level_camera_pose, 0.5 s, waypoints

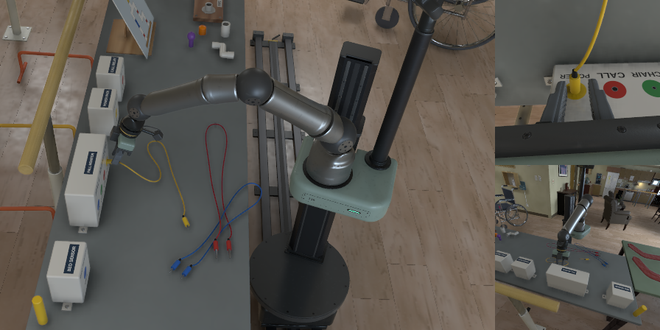R -274 1433 1361, -37 93 -3, 9 0 -100, 26. Base. Camera 1523, 7 72 69, 100 -10 0
R431858590463593497509500400026 B500500500

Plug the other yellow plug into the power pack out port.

R449854578470592476561500420026
